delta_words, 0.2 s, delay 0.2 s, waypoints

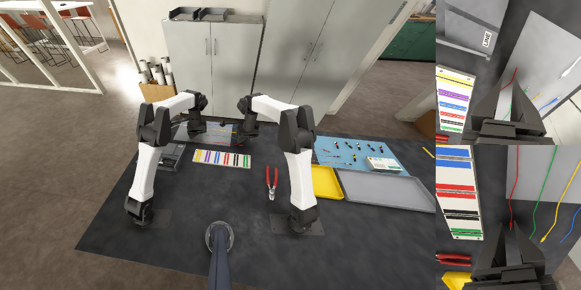R 110 593 533, 0 100 -1, -12 1 99, 22. L -153 599 574, 2 100 1, -5 -1 100, 22. Camera 641, 0 76 65, 100 0 0

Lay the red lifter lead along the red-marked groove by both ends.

R left 2 down 3 away 6 cw 3 L left 2 down 5 away 11 cw 3
